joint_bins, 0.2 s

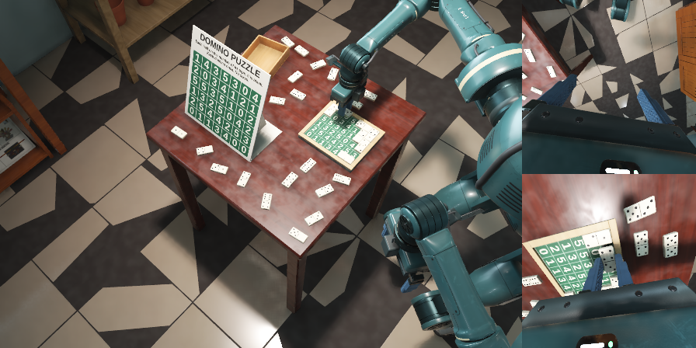R joints 47 91 -59 121 -96 79 83, 330 -408 768, 1 0 -100, -80 -61 0, 23. L joints 90 35 -65 110 -81 113 -103, 395 131 960, 0 0 -100, 0 100 0, 110. Torso joints 261. Base. Camera 690 407 1879, -6 -50 -86, -98 18 -4

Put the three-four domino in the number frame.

128 127 128 126 130 128 127 30 128 128 128 128 128 128 128 255 128 128 128 128
